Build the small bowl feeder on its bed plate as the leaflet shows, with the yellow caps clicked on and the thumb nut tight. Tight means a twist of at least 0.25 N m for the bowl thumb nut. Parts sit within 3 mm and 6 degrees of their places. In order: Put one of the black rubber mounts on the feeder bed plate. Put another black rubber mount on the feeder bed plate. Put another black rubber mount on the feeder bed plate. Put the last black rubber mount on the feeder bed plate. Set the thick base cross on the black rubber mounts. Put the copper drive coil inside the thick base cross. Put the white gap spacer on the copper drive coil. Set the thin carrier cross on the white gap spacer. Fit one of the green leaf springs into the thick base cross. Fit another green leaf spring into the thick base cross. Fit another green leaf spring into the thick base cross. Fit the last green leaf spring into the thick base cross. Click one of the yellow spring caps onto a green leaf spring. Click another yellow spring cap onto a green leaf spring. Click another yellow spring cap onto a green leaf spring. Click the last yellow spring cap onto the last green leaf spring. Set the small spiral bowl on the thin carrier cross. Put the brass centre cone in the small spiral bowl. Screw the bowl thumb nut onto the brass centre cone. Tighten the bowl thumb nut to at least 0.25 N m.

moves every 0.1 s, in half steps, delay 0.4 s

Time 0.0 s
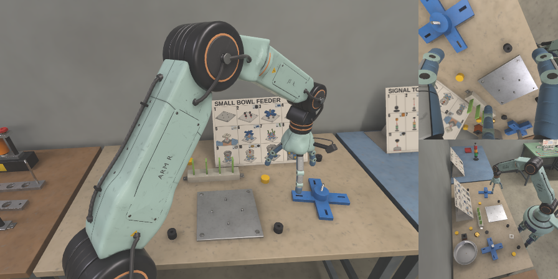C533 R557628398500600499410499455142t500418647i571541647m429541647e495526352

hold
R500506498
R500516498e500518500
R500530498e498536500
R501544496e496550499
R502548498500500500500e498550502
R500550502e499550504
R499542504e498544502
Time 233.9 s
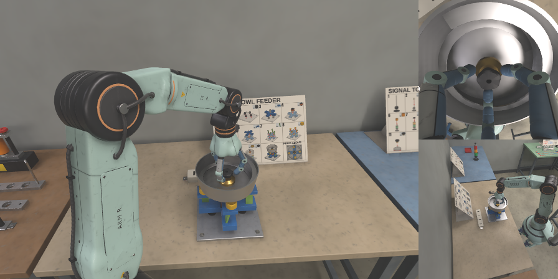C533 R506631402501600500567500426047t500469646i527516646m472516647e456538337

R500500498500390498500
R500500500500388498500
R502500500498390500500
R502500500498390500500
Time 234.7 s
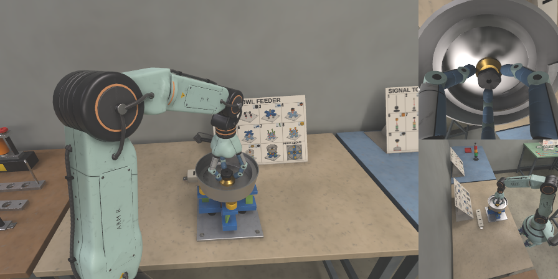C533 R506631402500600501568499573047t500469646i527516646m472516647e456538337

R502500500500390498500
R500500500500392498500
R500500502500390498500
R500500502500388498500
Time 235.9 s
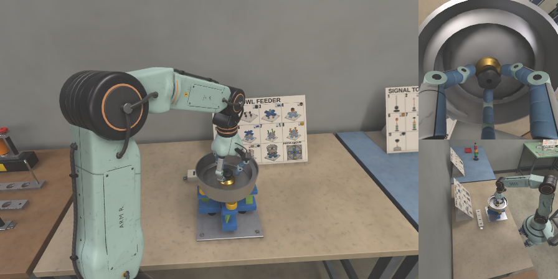C533 R507631402499600499401499484047t500469646i527516646m472516647e457539338

hold
Rt500504500i497498500m504498500
hold
Rt500504500i497498500m504498500
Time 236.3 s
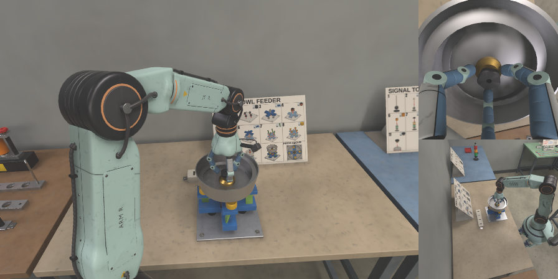C533 R506631402500600499421499438047t500469646i527516646m472516647e457539338

Rt500504500i497498500m504498500
Rt500504500i497498500m504498500
Rt500504500i501501500m504497500
Rt500499500i499500500m501499499
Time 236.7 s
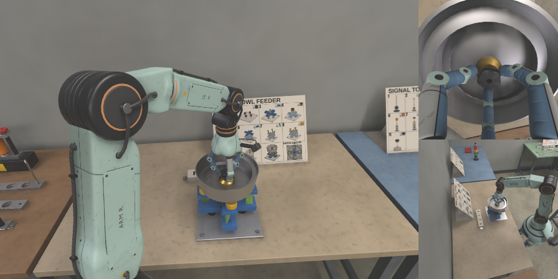C533 R506631403500600499421499438040t500472646i525514646m475514647e457539338

Rt500512495i483491493m517491492
Rt500522490i471483484m528484483
Rt500523488i471483482m529483481
R500500500500508500500
R500500498500546500500t500522488i471483481m530483481
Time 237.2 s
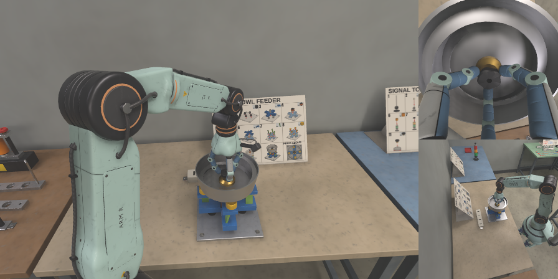C533 R506631403500600499421499438036t500475646i524514646m478513647e457539338

R500500498500586502500t500523488i470483481
R500500498500606502500i469483480m530482480
R500500498500610500500t500526485i466481476m533480476
R500500498500610500500t500529483i463479472m536478472
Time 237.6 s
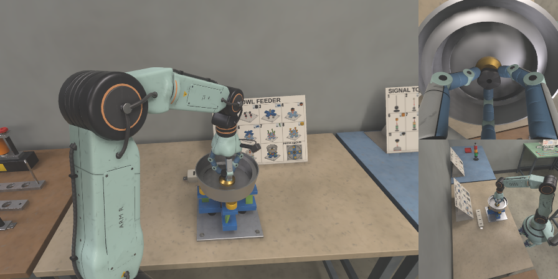C533 R506631403500600499417499444032t500477645i522512646m479512646e457539338

R500498498500612502500t500530482i462479471m537478470
R500498498500612502500m537478471
R498500500500610500500
R498498500500612500500
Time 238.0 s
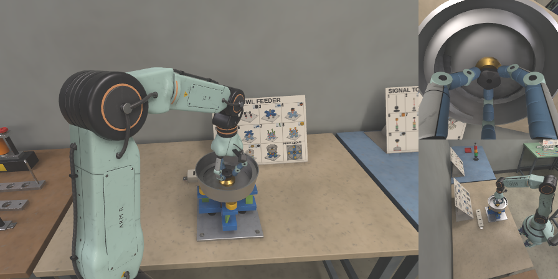C533 R507631402499600499402499518031t500477645i522512646m479512646e457539338

R498498500502610502500
R498498500502610502500
R498498500500610500500
R498498502500612500500
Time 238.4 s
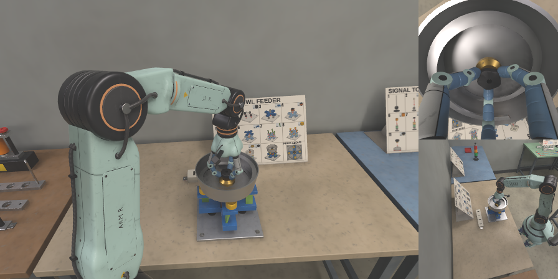C533 R506631402499600500447500585031t500478645i522512646m479512646e456539338

R498498502502612502500
R498498502502610502500
R500498502500610502500
R500498502500610500500
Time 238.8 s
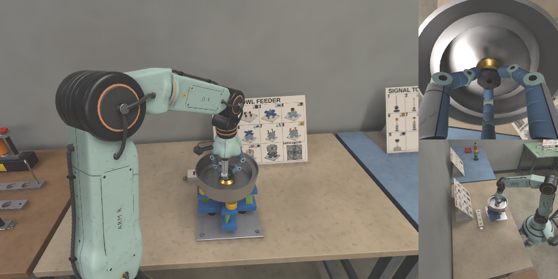C533 R506631402500600501527499596031t500478645i522513646m479512646e456538337

R500498502500610500500
R500498502502610500500
R500498502502610502500
R500498502500610502500
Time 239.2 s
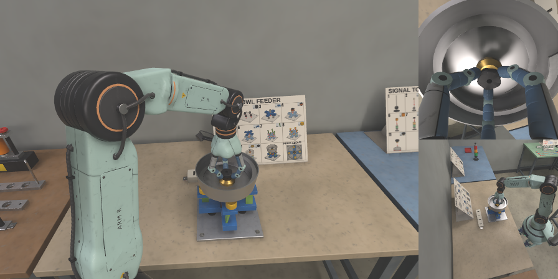C533 R506631402500600501590500544031t500478645i522513646m479512646e456538337

R502498502500612500500
R502498502500610500500
R502498500502610500500
R502500500502610500500
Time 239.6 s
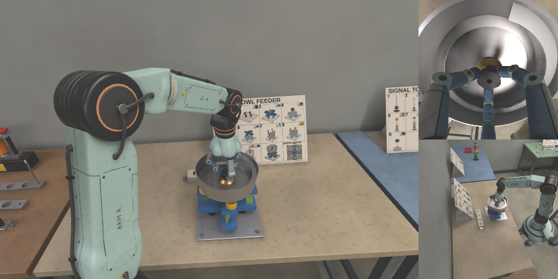C533 R506631402500600501593500464031t500478645i522513646m479512646e456538337

R500498500500610500500
R502498500500610502500
R502500500500602502500
R500498500500564500500
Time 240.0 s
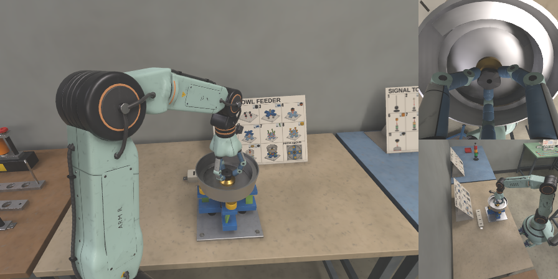C533 R506631402501600500537500407031t500478645i522513646m479512646e456538338

R500498500500524500500
hold
hold
hold
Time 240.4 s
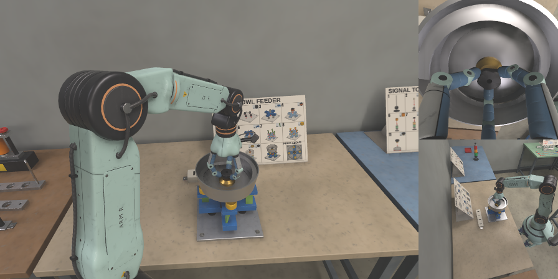C533 R506632403500600499463499407031t500478645i522513646m480512646e457539338

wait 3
Rt500515493i478488489m521487489
Rt500501500i499500500m501500500
Rt500498500i502501500m498501500
R500498500t500496500i503502500m497502500
Ri503502500m497502500
Rm498501500
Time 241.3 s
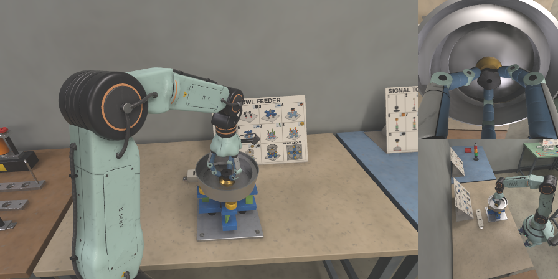C533 R506631403500600499459499409032t500477645i522513646m479513646e457539338

Rt500497500m498501500
Rt500497501m498501500
R500500500500476500500t500497501
R498500500500432498500t500498501
R498500500500400498500m499500500
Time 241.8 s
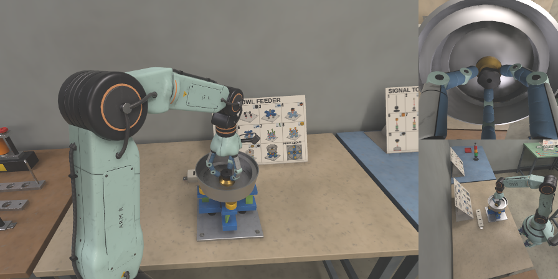C533 R506631403500600499459499409041t500473646i526515646m475515647e456539338

R498500500500390498500t500499500
R500500498500390500500i501500500
R500500498500390500500
R500500500500390498500
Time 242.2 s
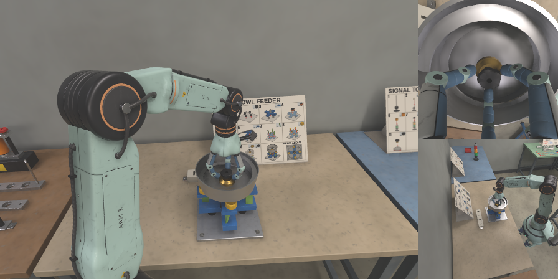C533 R506631403501600499491499400045t500470647i527516646m473516647e456539338

R500500500500390498500
R500500498500388500500
R500500498500390500500
R500500498500390498500
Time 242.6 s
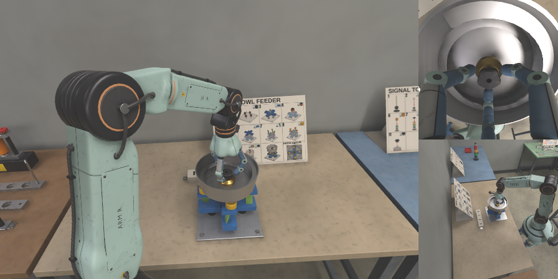C533 R506631402501600500567500425046t500469647i527516646m473516647e456538337

R500500498500390498500
R500500500498390500500
R500500500498390500500
R502500500500390500500
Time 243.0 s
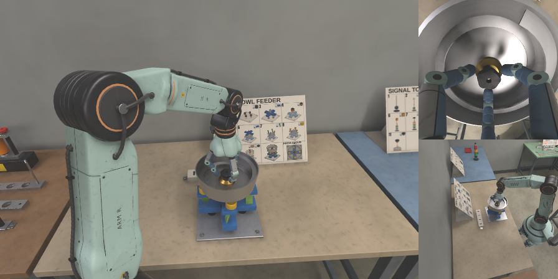C533 R506631402501600501600499499046t500469647i527516646m473516647e456538337

R502500498500390498500
R502500500500390498500
R500500500500390500500
R502500500500390500500
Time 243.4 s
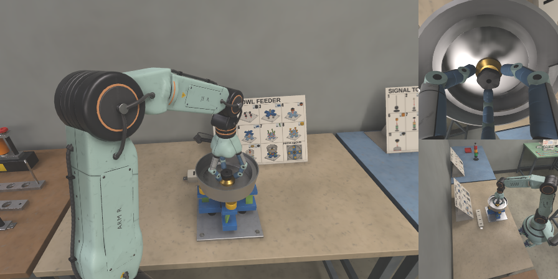C533 R506631402500600501568500573046t500469647i527516646m473516647e456538337

R502500502500392498500
R500500502500390498500
R500500500500390498500
R502500500500390498500
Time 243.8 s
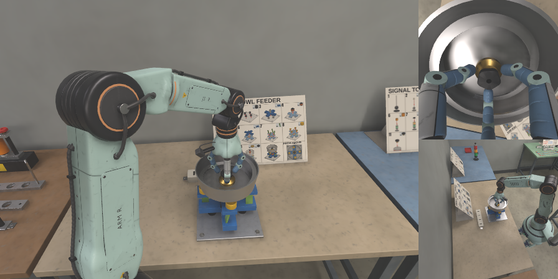C533 R506631402499600501492499600046t500469647i527516646m473516647e456538337

R500500502498388498500
R500500502498390500500
R500500500500392500500
R500500500500390498500
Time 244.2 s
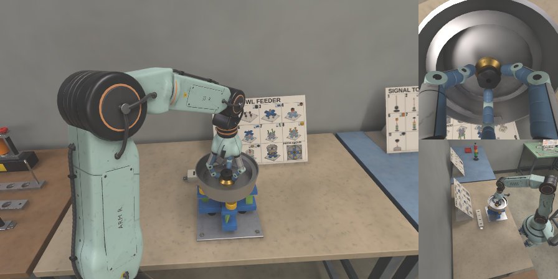C533 R506631402499600500421499562046t500469647i527516646m473516647e456538338

R498500500500390498500
R498500502500414500500
R500500502500458500500
hold
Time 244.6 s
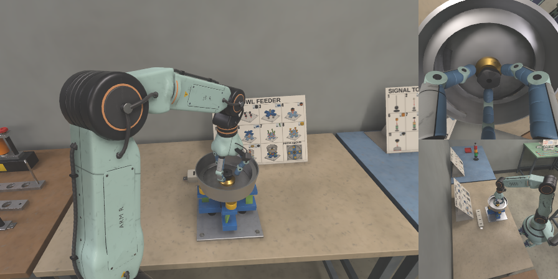C533 R507631402499600499401499484046t500469647i527516646m473516647e457539338

hold
R500500500500500500500
hold
Rt500505500i496498500m504497500
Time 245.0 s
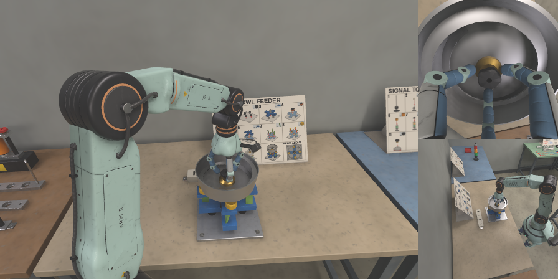C533 R506631403500600499421499439046t500469647i527516646m473516647e457539338

hold
Rt500505500i496498500m504497500
Rt500505500i496498500m505498500
Rt500505500i499500500m505498500
Rt500501500i499499500m501500500
Rt500512495i483490492m516490492
Rt500523487i469482481m530483480
